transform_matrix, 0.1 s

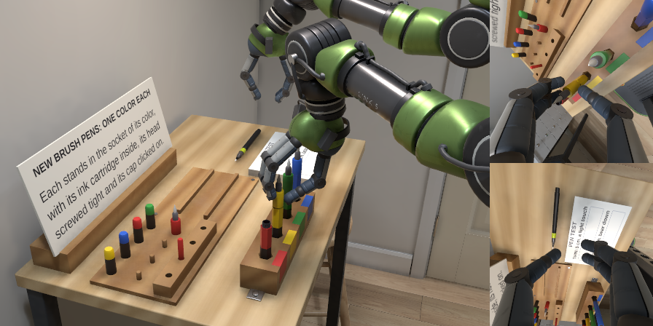R 525 -332 139, 0 0 -100, -97 -25 0, 30, tips 0 -24 145, 12 23 147, -12 23 146. L 392 25 119, 41 26 -88, -74 -47 -48, 20, tips 0 19 146, 12 -18 146, -12 -18 147. Base. Camera 194 777 585, 29 -83 -47, -94 -33 1
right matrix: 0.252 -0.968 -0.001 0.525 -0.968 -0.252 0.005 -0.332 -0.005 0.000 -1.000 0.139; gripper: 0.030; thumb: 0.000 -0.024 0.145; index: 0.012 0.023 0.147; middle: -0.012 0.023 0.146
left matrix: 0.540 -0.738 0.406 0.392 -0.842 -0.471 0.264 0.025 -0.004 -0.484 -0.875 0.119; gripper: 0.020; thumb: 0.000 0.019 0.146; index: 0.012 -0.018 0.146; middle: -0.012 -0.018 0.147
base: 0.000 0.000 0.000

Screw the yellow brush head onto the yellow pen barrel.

right matrix: 0.252 -0.968 -0.001 0.525 -0.968 -0.252 0.006 -0.332 -0.006 0.000 -1.000 0.139
left matrix: 0.831 -0.489 0.265 0.392 -0.556 -0.725 0.405 0.024 -0.006 -0.484 -0.875 0.119; gripper: 0.012; thumb: 0.000 0.014 0.146; index: 0.012 -0.014 0.146; middle: -0.012 -0.013 0.147
